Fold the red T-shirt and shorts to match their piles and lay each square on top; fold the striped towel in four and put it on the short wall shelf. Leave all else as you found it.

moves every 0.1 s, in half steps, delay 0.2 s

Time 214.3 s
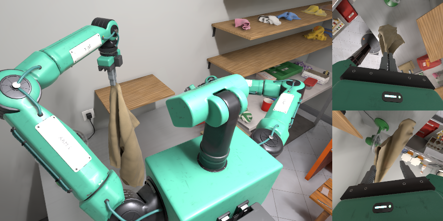C538 R511668470416543466554551433071e640631450 L442612431500600500520500598003e408570345

R471510486480516489500 L497498494500514500500
R469512487480516489500 L497496494500514500500
R469512487480516489500 L497496494500516498500
R469512487480514489500e470478517 L497498494502516498500
R469514487480514489500 L499498496502514500500
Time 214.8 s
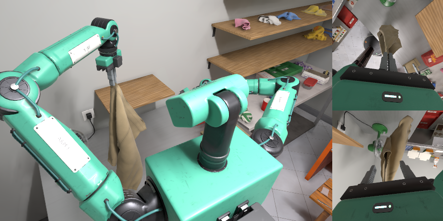C538 R503672468416545469547531417071e635629453 L441612431500600500533500594003e407572346

R469514487480516489500 L499496494500514500500e503500506
R469514487480516489500 L499496494500514500500
R467512487480516489500 L499496496500514500500
R465514485482516489500 L499498496500514500500
R467514485482514489500 L497498496500514500500
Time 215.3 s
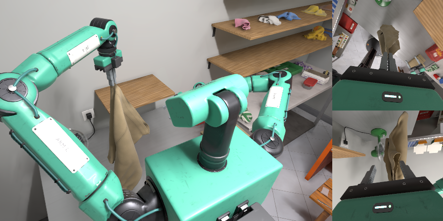C538 R496676465417548472538512408071e629624457 L441612430500600500544500590003e406572345

R480508489489508494500
L499496496500504500500
hold
R504496497500500500500
L503496495
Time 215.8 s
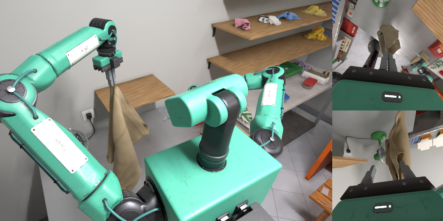C538 R490679464417550473531500405071e622621459 L441612430500600500552500586003e405573346

hold
hold
hold
R499498496
hold
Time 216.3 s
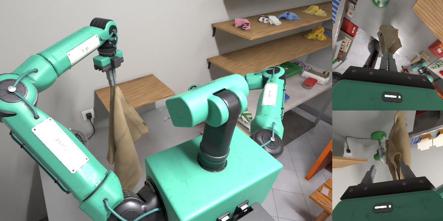C538 R490678464417550473531500405071e622621459 L441612430500600500552500586003e405573346

hold
hold
hold
hold
hold
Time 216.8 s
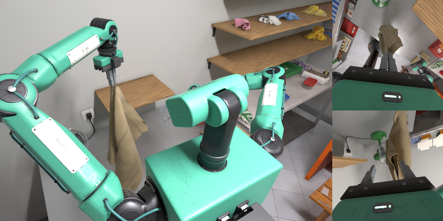C538 R490678464417550473531500405071e622621459 L441612430500600500552500586003e405573346

hold
hold
hold
hold
hold
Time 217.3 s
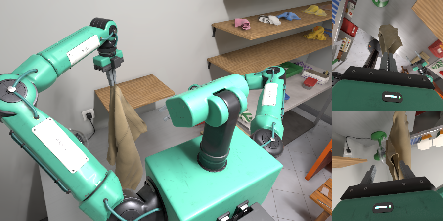C538 R490678464417550473531500405071e622621459 L441612430500600500552500586003e405573346

hold
hold
hold
hold
hold
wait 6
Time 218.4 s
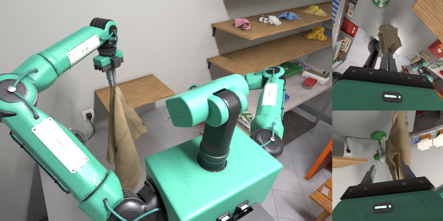C538 R490678464417550473531500405071e622621459 L441612430500600500552500586003e405573346

hold
hold
hold
hold
hold
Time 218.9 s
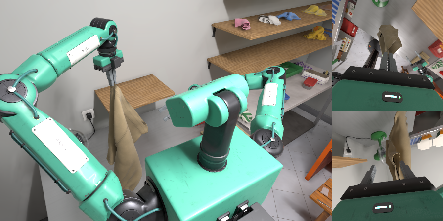C538 R490678464417550473531500405071e622621459 L441612430500600500552500586003e405573346

hold
hold
hold
hold
hold
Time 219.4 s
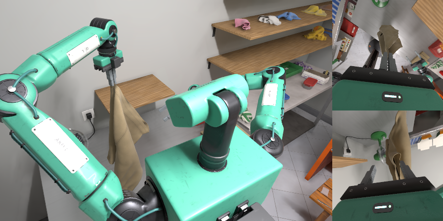C538 R490678464417550473531500405071e622621459 L441612430500600500552500586003e405573346

hold
hold
hold
hold
hold
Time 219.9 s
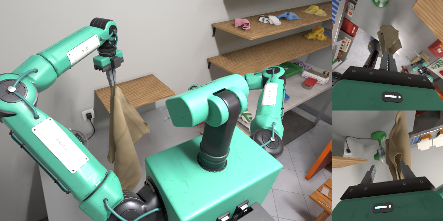C538 R490678464417550473531500405071e622621459 L441612430500600500552500586003e405573346

hold
hold
hold
hold
hold
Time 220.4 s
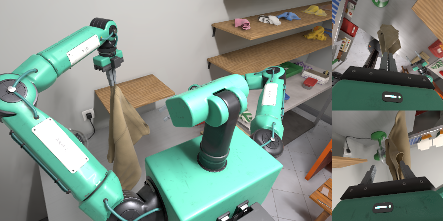C538 R490678464417550473531500405071e622621459 L441612430500600500552500586003e405573346

hold
hold
hold
R489504484500502502500
R477510469499502504500
R470514464499502504500
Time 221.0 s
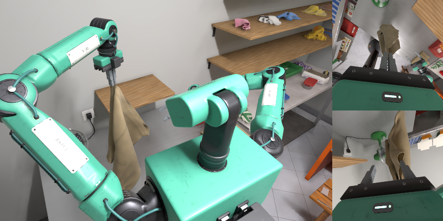C538 R489679463417549474530500405071e621621460 L441612430500600500552500586003e405573346

R468512467499504506503
R470512466499504506500
R470512466499504506500
R471512468499504506500
R469514469497504507500
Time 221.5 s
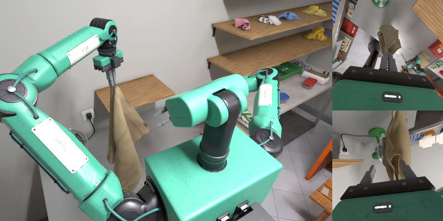C538 R482682455414545475528500404074e617624462 L441612430500600500552500586003e405573346

R467514471497504509500
R468512475499504508503
R470512479499504504500 L501496496
R475510482
R477508485
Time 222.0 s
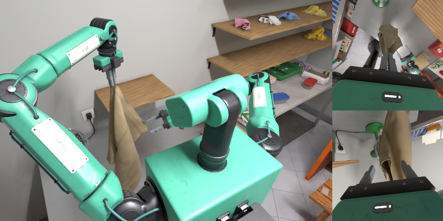C538 R473686448411539478524500403077e610631465 L441612430500600500552500586003e405573346

R478508487
R476510490
R474510492
R475508494
R475506498
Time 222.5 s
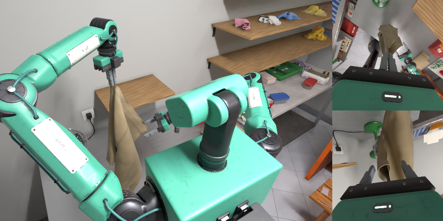C538 R466690445411539478524499403077e600633468 L441612430500600500552500586003e405573346

R486504498
hold
hold
hold
hold
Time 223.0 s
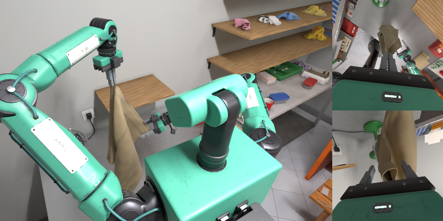C538 R462691446411539478524499403077e597634469 L441612430500600500552500586003e405573346

hold
R502498500
hold
hold
hold
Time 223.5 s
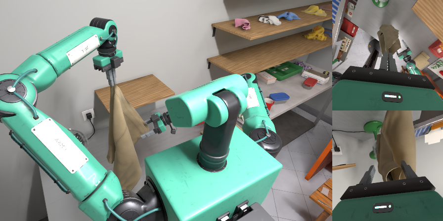C538 R462691446411539478524499403077e597634469 L441612430500600500552500586003e405573346

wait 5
R502498498500500500484
hold
hold
hold
R500498498502500500485
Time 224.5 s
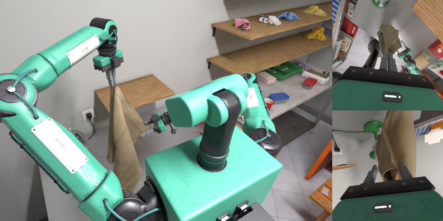C538 R463691446411539478524499403061e597635469 L441612430500600500552500586003e405573346

hold
hold
R501498496500500500490
R501498496500500500490
R502498498500500500494
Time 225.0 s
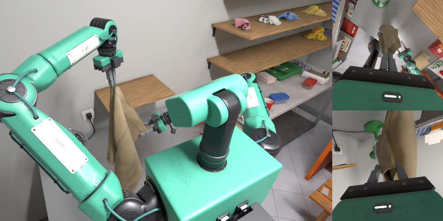C538 R462691446411539478524500403036e597634469 L441612430500600500552500586003e405573346

hold
hold
hold
R499498496500500502490
R499498496500500502490
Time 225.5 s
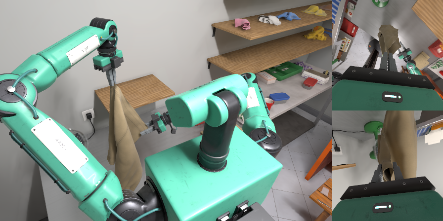C538 R462691446411539478524500403030e597634469 L441612430500600500552500586003e405573346

R502498498500500500495
R502498498
hold
R501498496500500500492
R502498498500500500492
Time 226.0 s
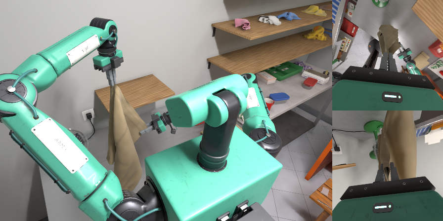C538 R462691446410539478524500403015e597635469 L441612430500600500552500586003e405573346

R502498498500500500495
hold
hold
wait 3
R519490507504498489500 L494502489500490500500
R541482516509496480500 L487506482500480500500
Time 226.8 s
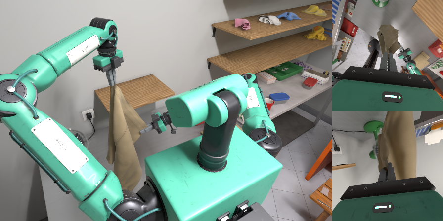C538 R462691446410539478524500403003e597635469 L441612430500600500552500586003e405573346

R550474518510494476500 L484508478500478500500
R550474518510494474500 L486508478500478500500
R548472521510494474500e491392471 L487510480500476500500e493498485
R546472519510494474500 L487514484500476500500e495498485
R546470519510494474500 L488514486500476500500
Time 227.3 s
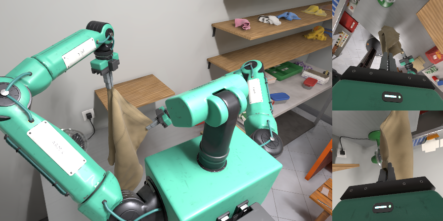C538 R472687450418554478527502404003e599614465 L438614427500600500538500593003e403574342

R545468517510494474500 L489516484500478500500
R545466517510494474500 L489516484500478500500
R545464515510494474500e498442466 L490520485500476500500
R543462513510494474500e503456471 L492520487500476500500
R543462513510494474500e504462473 L494522489500476500500
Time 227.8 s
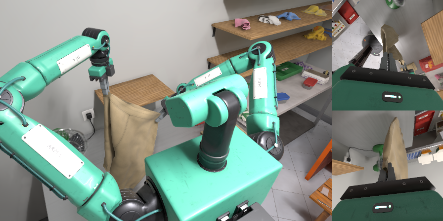C538 R485678456436574480533503406003e598586453 L434619423500600500515500599003e401574336

R541460514510494474500e502466475 L497524492500476500500
R538460512510494476500e505474479 L499524492500476500500
R536458510510494476500e505478483 L499526492502478500500
R536456508510494476500e504484485 L499526492502478500500
R535456506510496474500e502486488 L499528492500476500500
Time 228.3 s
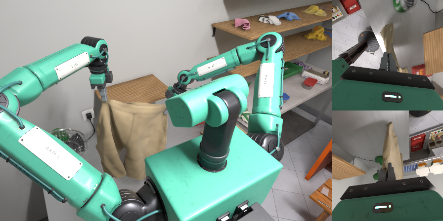C538 R496668460455588485539504408003e601577445 L433627421500600500492500600003e399574334

R534456507508496474500e498490490 L501528494500476500500
R529454505508494476500e495492495 L503530495500476500500
R529454503510494476500e493494497 L504530497500476500500
R527452504510494476500e491494497 L508530499500478500500
R527452502508494474500e488496498 L510532498500478500500
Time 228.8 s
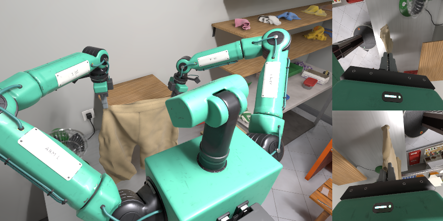C538 R504657462477597491543502410003e602574442 L433635420500600500471500596003e399575334

R525450502508494474500e484496501 L510532500500476500500
R522454500508494476500e484496503 L510532500500478500500
R514470500506496487500e488498502 L508520499500486502500
Re492502503
hold
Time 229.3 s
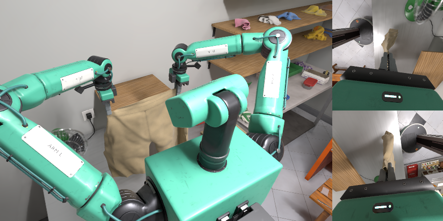C538 R510645463497600498548500412003e600572441 L435643421500600500453500588003e400574336

R501498496500500500500
hold
R502498498
L501498496
R510498486e507510507 L509498482
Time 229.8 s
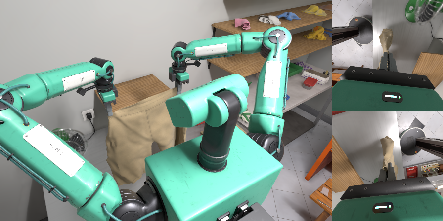C538 R511644463500600499548500412003e600572441 L435644421500600500451500587003e400574336

R520498470500498500500e522522513 L519500467
R526498459e531528515 L525498457500498500500
R526498459500498500500e529530518 L529498455
R526500459e526520510 L527500455500498500500e491504481
R524502462500498500500 L525500455500498500500e481516485
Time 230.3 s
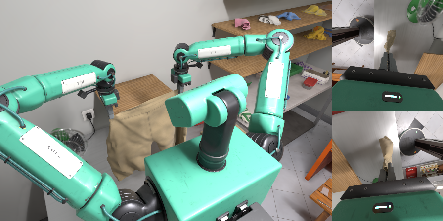C538 R514645458500600500549500413003e607577444 L439645415500600500451500587003e400573331

R522500462 L523500456e484514486
R520498462 L521502456500498500500e492504485
R522498460500498500500 L523500456e499498482
R526498459 L527500455500498500500e501496482
R526498461498498500500 L527500457e501496484
